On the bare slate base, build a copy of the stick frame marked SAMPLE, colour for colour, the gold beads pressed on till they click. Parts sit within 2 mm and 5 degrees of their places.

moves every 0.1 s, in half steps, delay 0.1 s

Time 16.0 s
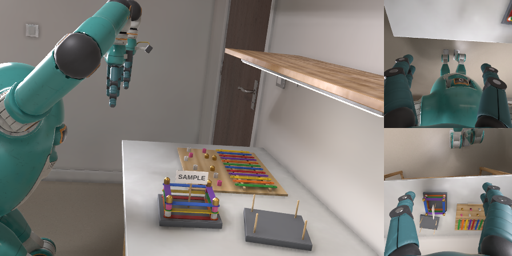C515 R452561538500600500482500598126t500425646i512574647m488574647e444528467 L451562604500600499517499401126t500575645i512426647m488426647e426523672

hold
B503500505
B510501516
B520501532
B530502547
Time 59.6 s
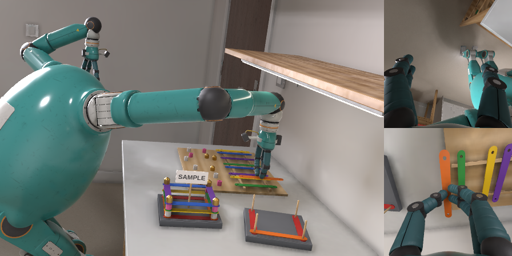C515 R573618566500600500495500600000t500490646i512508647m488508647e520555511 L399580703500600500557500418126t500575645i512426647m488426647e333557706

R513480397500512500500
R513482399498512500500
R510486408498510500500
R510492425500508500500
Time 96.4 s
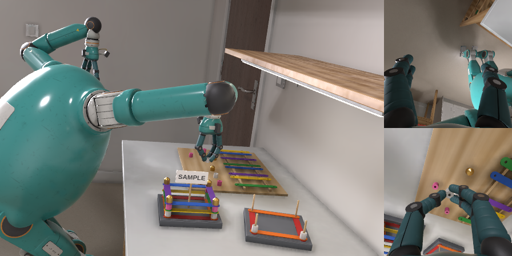C515 R531619596500600501583499556004t500489645i512510647m488511646e525552523 L399580703500600500557500418126t500575645i512426647m488426647e333557706

R569494418
R566492422500500498500
R567492420
R567492420
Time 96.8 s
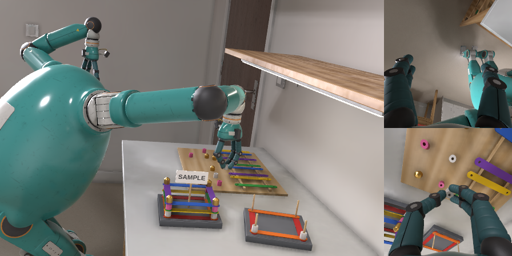C515 R546617578501600502583498556004t500489645i512510647m488511646e518554508 L399580703500600500557500418126t500575645i512426647m488426647e333557706

R567492420
R567492420500500498500
R567490420
R567488420
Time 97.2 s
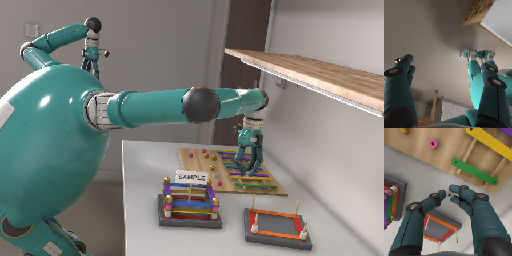C515 R560615560501600502583498556004t500489645i512510647m488511646e513554501 L399580703500600500557500418126t500575645i512426647m488426647e333557706

R566488422500500498500
R569488420
R567490420
R567492420
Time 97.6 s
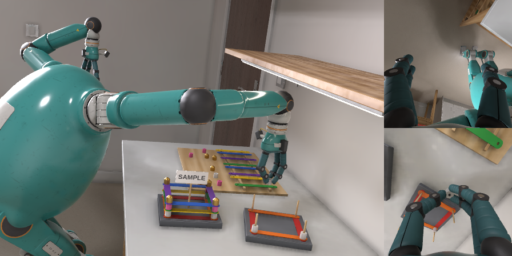C515 R575613542502600503583497556004t500489645i512510647m488511646e511555499 L399580703500600500557500418126t500575645i512426647m488426647e333557706

R567496420499500496500
R562498427e517500522
R555500436500500498500
R542502453
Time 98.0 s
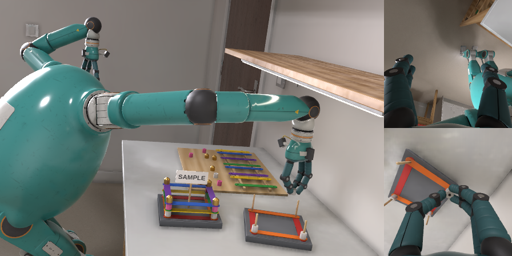C515 R589612525503600503583496556004t500489645i512510647m488511646e514555502 L399580703500600500557500418126t500575645i512426647m488426647e333558706

R526510467
R514508484
hold
hold
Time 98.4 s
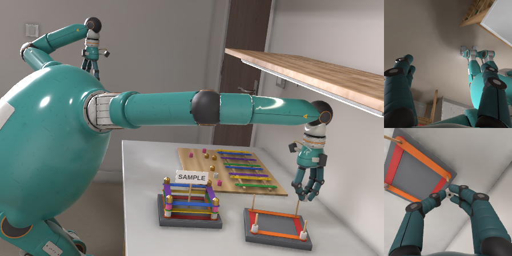C515 R594613519503600503583496556004t500489645i512510647m488511646e518557506 L399580703500600500557500418126t500575645i512426647m488426647e333558706

R500500500
hold
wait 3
R493500511
R483502520498500500500
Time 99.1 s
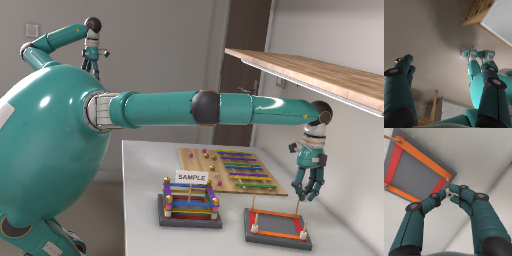C515 R594613519504600503583496556004t500489645i512510647m488511646e518557506 L399580703500600500557500418126t500575645i512426647m488426647e333558706

R484504518
R490506513
R495510505
R500514502
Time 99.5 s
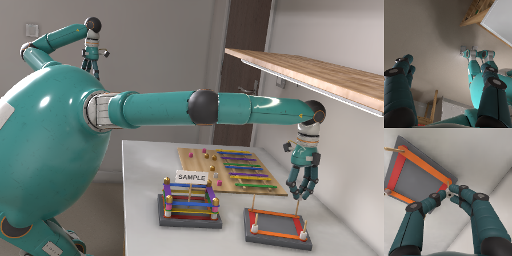C515 R591614522504600502583496556004t500489645i512510647m488511646e516556504 L399580703500600500557500418126t500575645i512426647m488426647e333558706

R500520500
R500526500
R500536500
R500544500
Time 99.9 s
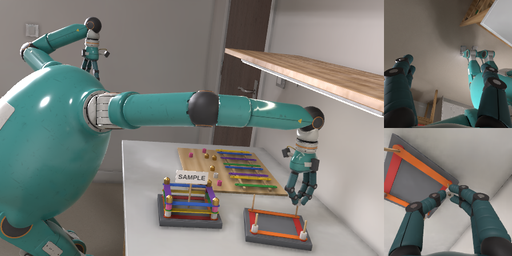C515 R591619522504600502583496556004t500489645i512510647m488511646e516557504 L399580703500600500557500418126t500575645i512426647m488426647e333558706

R500542500
R500532500m500493497
R500516500
hold
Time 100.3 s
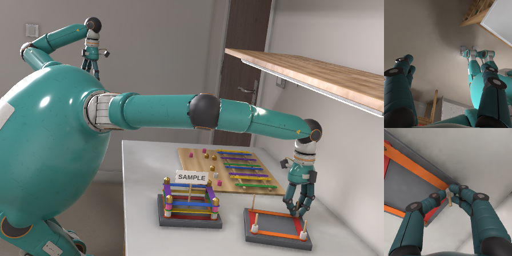C515 R591627522504600502583496556004t500489645i512510647m488511646e516559504 L399580703500600500557500418126t500575645i512426647m488426647e333558706

hold
R500500500
hold
Rt500506498i500496498m500495498
Rt500502499i500498499m500498499
Rt500499500i500501500m500501500
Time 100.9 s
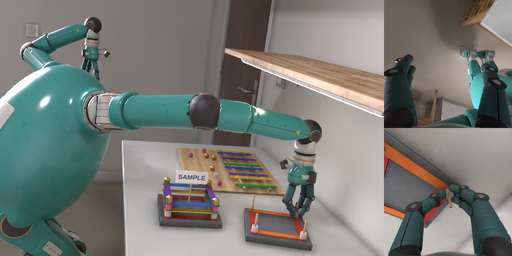C515 R591627522504600502583496556004t500489645i512510647m488511646e516559504 L399580703500600500557500418126t500575645i512426647m488426647e333558706

Rt500498500i500502500m500502500
Rt500497500i500503500m500503500
Rt500496500i500504500m500504500
Rt500494500i500507500m500506500
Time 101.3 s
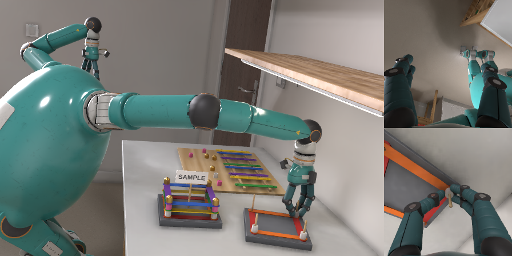C515 R591627522504600502583496556010t500486645i512512647m488513646e516559504 L399580703500600500557500418126t500575645i512426647m488426647e333558706

Rt500496500i500505500m500504500
hold
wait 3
R500498500
R500486500
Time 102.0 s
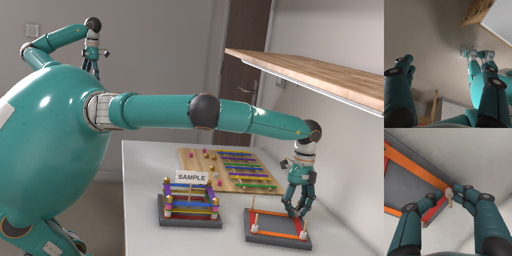C515 R591627522504600502583496556019t500481645i512518647m488518646e516559504 L399580703500600500557500418126t500575645i512426647m488426647e333558706

R500470500
R500452500
R498438502
R486444518
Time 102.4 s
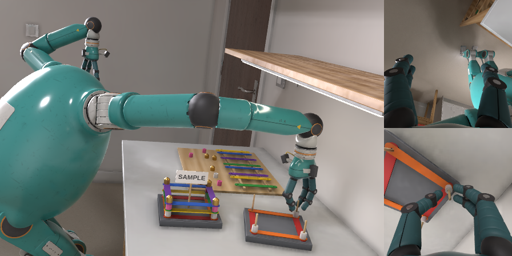C515 R591621522504600502583496556019t500481645i512518647m488518646e516558504 L399580703500600500557500418126t500575645i512426647m488426647e333558706

R471458541
R454480563498500502500
R442498573
R437508581
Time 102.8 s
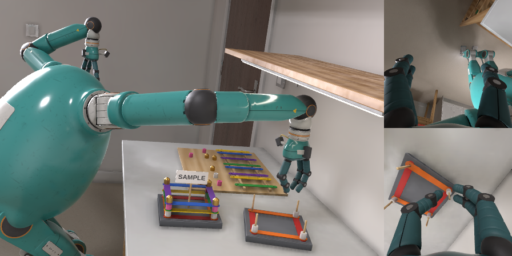C515 R585612531504600501583496556019t500481645i512518647m488518646e513555501 L399580703500600500557500418126t500575645i512426647m488426647e333558706

R439512581502500502500
R439516581
R437516583500500502500
R437516581499500504500e510494515
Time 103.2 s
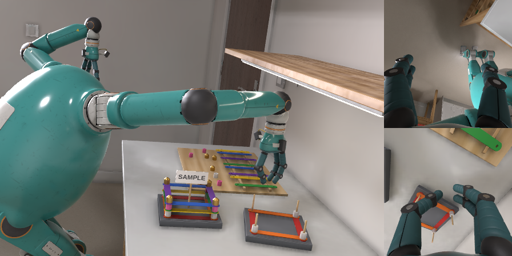C515 R572614549503600501583497556019t500481645i512518647m488518646e512555500 L399580703500600500557500418126t500575645i512426647m488426647e333558706

R439516581
R441516579
R439518579
R437516581500500502500
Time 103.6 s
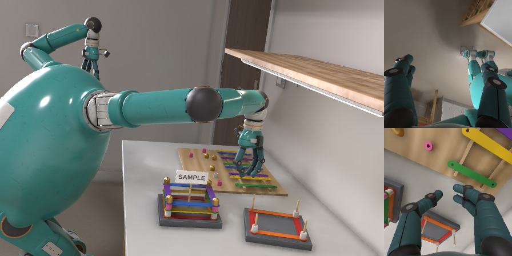C515 R558618567502600500583498556019t500481645i512518647m488518646e515554504 L399580703500600500557500418126t500575645i512426647m488426647e333557706

R439516579
R442514577e526496548
R449512570502500502500e524494549
R456510557
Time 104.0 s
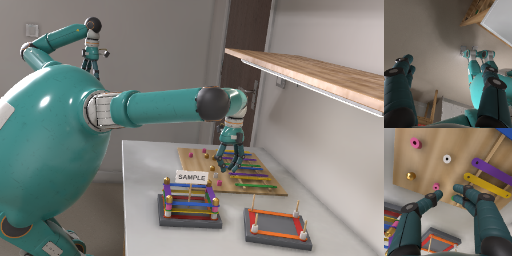C515 R545621584501600500583499556019t500481645i512518647m488518646e521554513 L399580703500600500557500418126t500575645i512426647m488426647e333557706

R469508540
R483506524500500502500
R490502513
hold
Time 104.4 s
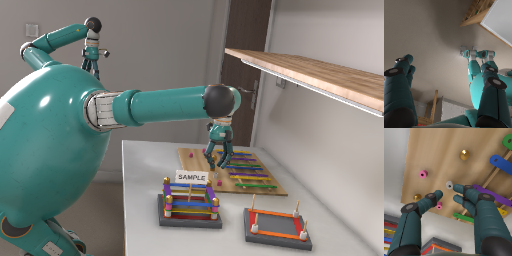C515 R538623594500600500583500556019t500481645i512518647m488518646e524554520 L399580703500600500557500418126t500575645i512426647m488426647e333557706

hold
hold
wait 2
R502512500
R502524500
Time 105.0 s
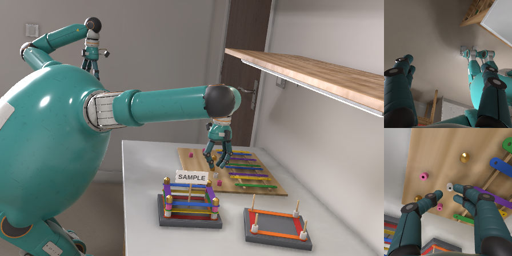C515 R537623595500600500583500556019t500481645i512518647m488518646e525554521 L399580703500600500557500418126t500575645i512426647m488426647e333557706

R502530500
R500532502
R500526500
R500516500
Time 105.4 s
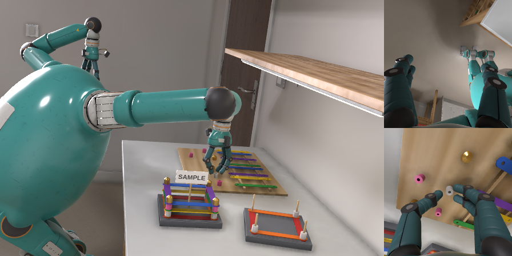C515 R537629595500600500583501556019t500481645i512518647m488518646e526556522 L399580703500600500557500418126t500575645i512426647m488426647e333557706

R500508500
hold
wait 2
Rt500505500i500495500m500496500
hold
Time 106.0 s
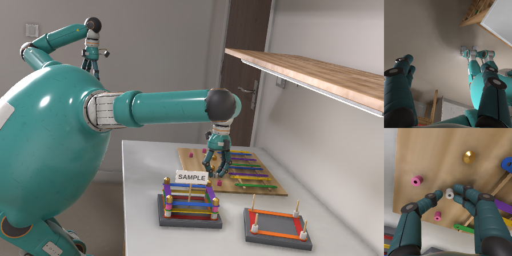C515 R537632595500600500583500556019t500481645i512518647m488518646e526557522 L399580703500600500557500418126t500575645i512426647m488426647e333557706

Rt500505500i500495500m500496500
Rt500505500i500495500m500496500
Rt500505500i500495500m500496500
Rt500505500i500495500m500496500
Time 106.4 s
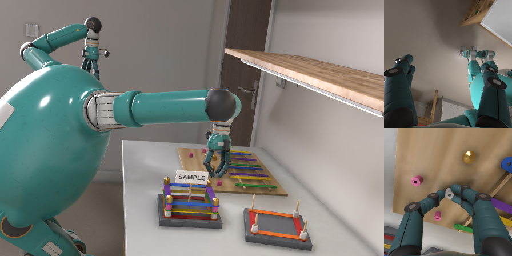C515 R537632595500600500583500556009t500487645i512513647m488513646e526557522 L399580703500600500557500418126t500575645i512426647m488426647e333557706

Rt500501500i500499500m500499500
Rt500504498i500496498m500497499
Rt500507496i500494497m500495498
Rt500509495i500493496m500494497
